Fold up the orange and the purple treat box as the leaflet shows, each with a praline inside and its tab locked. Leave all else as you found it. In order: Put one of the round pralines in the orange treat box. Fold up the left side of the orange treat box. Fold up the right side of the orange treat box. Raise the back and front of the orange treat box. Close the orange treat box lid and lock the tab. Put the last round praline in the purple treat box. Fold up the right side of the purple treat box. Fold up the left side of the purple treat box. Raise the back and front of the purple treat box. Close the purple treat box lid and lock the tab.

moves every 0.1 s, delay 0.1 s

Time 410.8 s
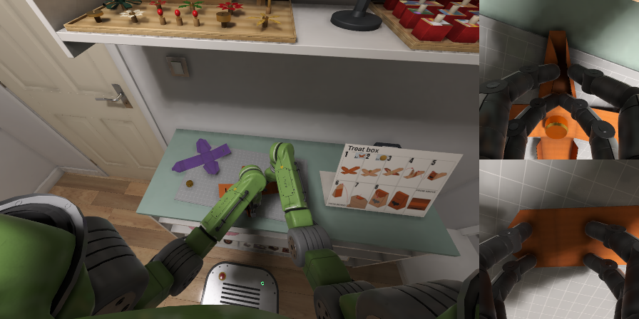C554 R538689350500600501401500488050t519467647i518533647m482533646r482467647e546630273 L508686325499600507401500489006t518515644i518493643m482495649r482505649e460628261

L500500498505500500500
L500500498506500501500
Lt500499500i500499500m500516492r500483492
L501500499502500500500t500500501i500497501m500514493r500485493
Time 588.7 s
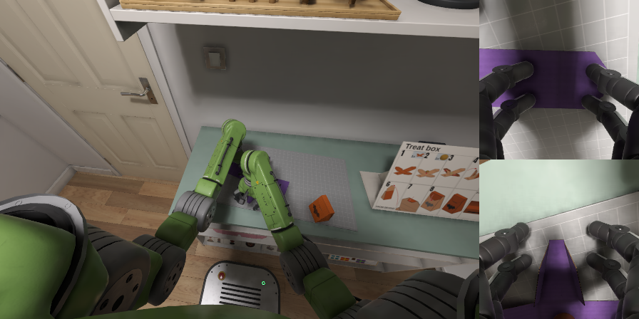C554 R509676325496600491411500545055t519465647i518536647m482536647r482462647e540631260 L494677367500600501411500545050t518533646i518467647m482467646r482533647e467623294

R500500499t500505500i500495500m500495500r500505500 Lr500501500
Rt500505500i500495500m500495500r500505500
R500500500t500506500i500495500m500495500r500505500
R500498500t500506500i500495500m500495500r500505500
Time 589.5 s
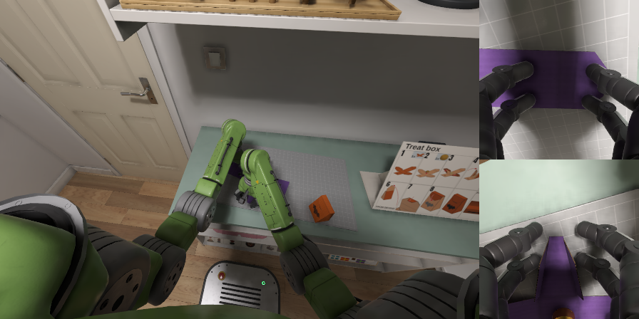C554 R509674325496600493411500545030t519478647i518524647m482525647r482473647e539630260 L494677367501600500411500545050t518533646i518467646m482467646r482533646e467623294

R507478513503500498500t500506500i500494500m500495500r500502500 Lr500501501
R509479517504500498500t500506500i500494500m500494500
R511482521504500498500t500506500i500494500m500494500
R513487524503500498500t500506500i500494500m500500499
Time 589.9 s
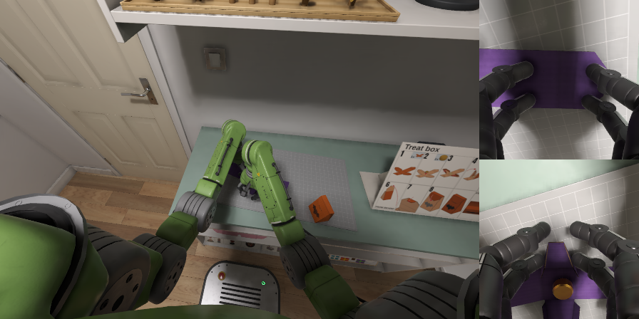C554 R512666331498600497411500545015t519486647i518517647m482520647r482476647e539625264 L494677367501600500411500545050t518533646i518467646m482467646r482533647e467624294

R513492526502500499500t500506500i500494500
R513497525t500506500i500494500
R512502523i500494499m500501500r500500499
R510504519t500503500i500494500 Lr500502500
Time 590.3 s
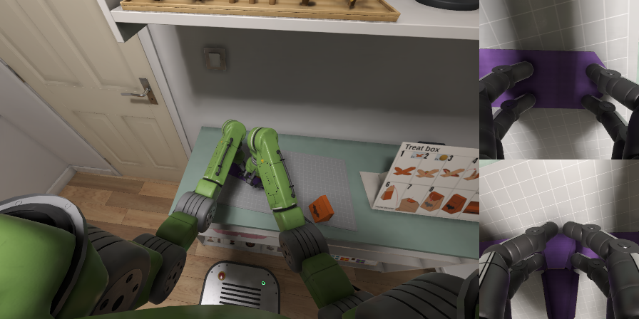C554 R517662342500600499411500545001t519493647i518511647m482520646r482476647e539622271 L494677367500600501411500545050t518533646i518467646m482467646r482532647e467624294

R507504513t500502499i500497499m500498500r500505499
R504503507t500506497i500492496m500492498r500510498
R502502503t500504498i500495497m500495499r500507499
Rt500504498m500495499r500505499
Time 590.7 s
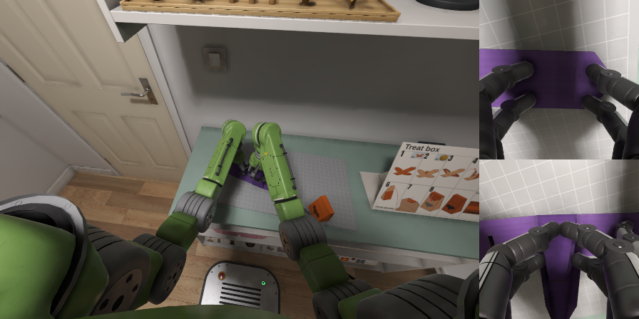C554 R520664348500600499411500545000t519495647i518508647m482519646r482478646e539621276 L494677366501600500411500545050t518533646i518467646m482467646r482533646e467624294

Ri500495498m500497499 Lr500502501
Rr500503499
hold
Lr500503501
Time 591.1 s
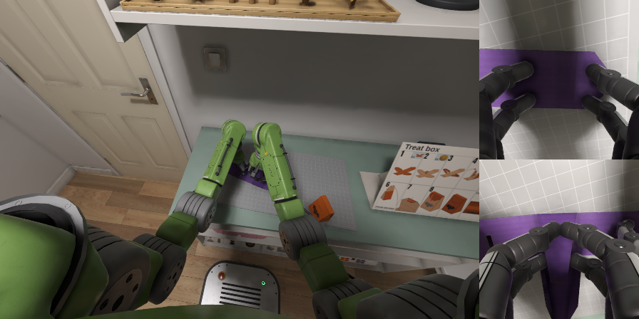C554 R521664348500600500411500545000t519496646i518508647m482517646r482481646e539622276 L494677367501600500411500545050t518533646i518467646m482467646r482533646e467624294

Ri500495498
hold
R500499500
Rt500503498
hold
Ri500496498
Rt500503499
Li500497502
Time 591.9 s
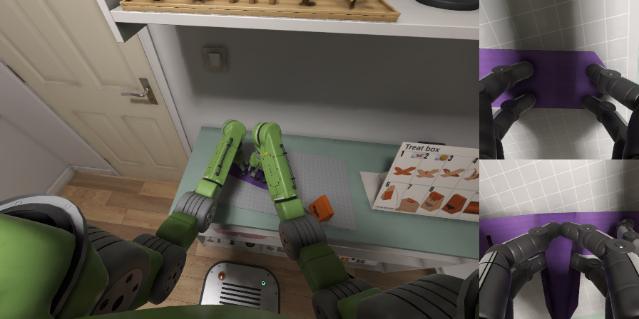C554 R520664348500600500411500545000t519495646i518508646m482517646r482481646e539622276 L494677367501600501411500545050t518533646i518467647m482467646r482533647e467624294

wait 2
R502501502
R503503505 Li500496501
R503503505
R502503503t500502498
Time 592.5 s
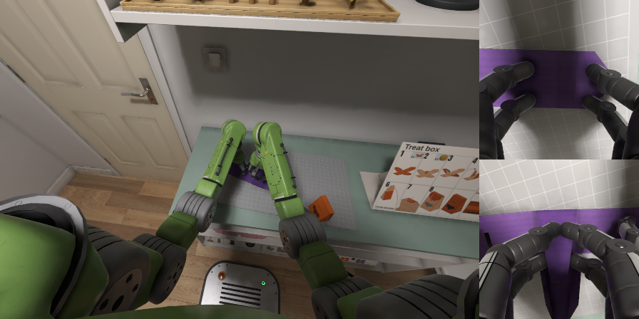C554 R521665350500600500411500545000t519495646i518508646m482517646r482481646e539622277 L494677367501600500411500545050t518533646i518467647m482467646r482533647e467624294

Lr500503500
R500501500
hold
Rt500503499
